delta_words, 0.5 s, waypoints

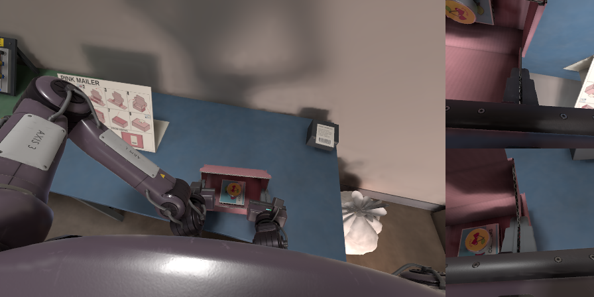R 145 658 237, 14 52 84, 98 5 -19, 2. L -73 643 266, 7 65 75, -100 4 5, 2. Base. Head 7 57. Camera 1577, 0 84 54, 100 0 0

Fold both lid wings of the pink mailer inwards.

R right 5 down 13 near 8 tipaway 6 ccw 3 tipright 3 close 1 L left 4 down 14 near 7 tipaway 6 cw 4 tipleft 2 close 2 B500499500 E501500
